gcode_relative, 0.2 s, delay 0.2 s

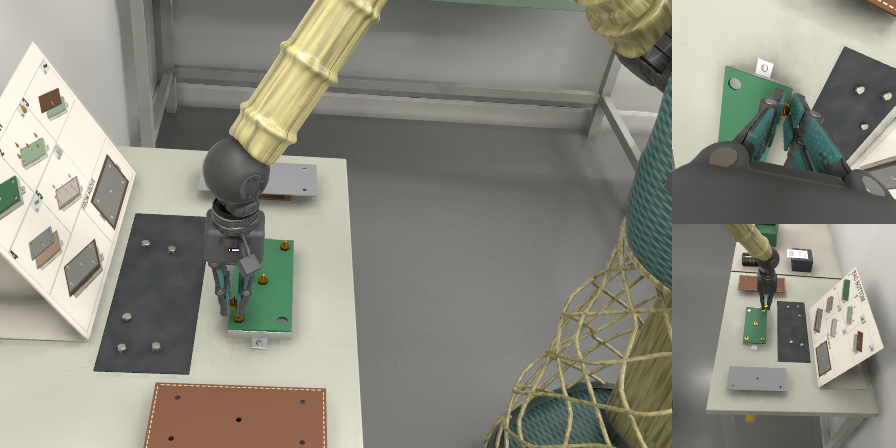R 822 -212 68, 1 -1 -100, 92 -40 1, 11. Base. Camera 1141 586 918, -40 -66 -63, -89 45 9

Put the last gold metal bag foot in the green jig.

G91 G1 X-20.6 Y10.2 Z-4.2 A0.0 B0.0 C0.0 S0.0
